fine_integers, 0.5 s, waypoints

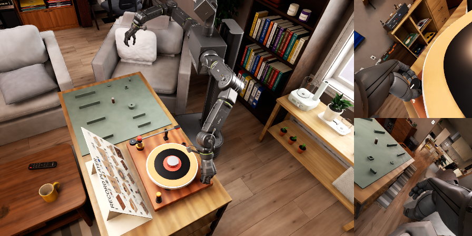R 522 -283 181, 0 0 -100, 94 34 0, 31, tips 13 18 105, 20 61 105, 6 61 106, -8 34 56, -18 32 50. L 258 801 66, 1 1 -100, 3 -100 -1, 22, tips 13 -21 104, 20 -56 106, 5 -55 106, -8 -36 47, -18 -35 43. Base. Camera 556 1308 1067, -18 -66 -73, -98 20 6
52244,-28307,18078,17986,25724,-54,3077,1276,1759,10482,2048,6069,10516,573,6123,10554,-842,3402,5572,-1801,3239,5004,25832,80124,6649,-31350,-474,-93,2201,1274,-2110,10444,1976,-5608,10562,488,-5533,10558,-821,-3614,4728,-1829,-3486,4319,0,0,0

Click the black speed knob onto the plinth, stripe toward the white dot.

52238,-28313,18089,17904,25831,-21,3066,1204,1825,10388,2045,6073,10514,575,6118,10557,-851,3437,5477,-1768,3256,4940,25788,80045,5651,-31303,-903,-81,733,1456,-4681,9540,1771,-4188,10134,473,-4341,10066,-841,-3457,4778,-1771,-3395,4312,-1,-9,5
